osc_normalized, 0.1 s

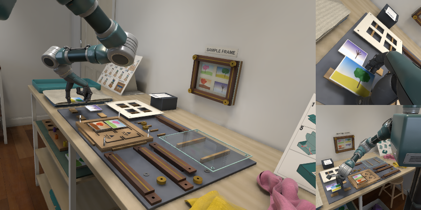R 457 -131 882, 0 1 -100, 58 -82 0, 58, tips 15 10 124, 24 84 125, 6 83 125, -9 40 59, -21 40 53. Base. Camera -589 -443 1188, 96 -5 -27, -3 -99 10

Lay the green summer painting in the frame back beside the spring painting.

[-0.089, -0.114, -0.001, -0.008, 0.018, 0.000, 0.10, 0.000, 0.000, 0.000, 0.000, 0.000, 0.000, 0.000, 0.000, 0.000, 0.000, 0.000, 0.000, 0.000, 0.000, 0.000, 0.000, 0.000, 0.000]
